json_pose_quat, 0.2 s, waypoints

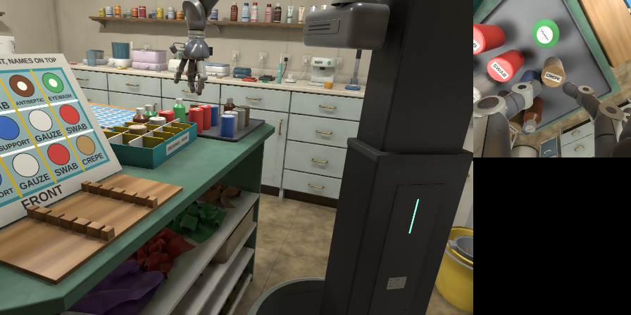R 585 412 941, 0 0 -100, 94 34 0, 31, tips 0 -29 176, 30 124 157, 0 26 178, -30 122 160. Base. Camera -705 506 1109, 93 -19 -33, -19 -98 5
{"arm": {"position": [0.585, 0.412, 0.941], "rotation": [0.002, -0.574, -0.819, -0.001], "gripper": 0.031, "thumb": [0.000, -0.029, 0.176], "index": [0.030, 0.124, 0.157], "middle": [0.000, 0.026, 0.178], "ring": [-0.030, 0.122, 0.160]}, "base": [0.000, 0.000, 0.000]}

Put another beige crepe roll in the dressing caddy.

{"arm": {"position": [0.589, 0.408, 0.937], "rotation": [0.000, -0.575, -0.818, -0.001], "ring": [-0.030, 0.125, 0.156]}}
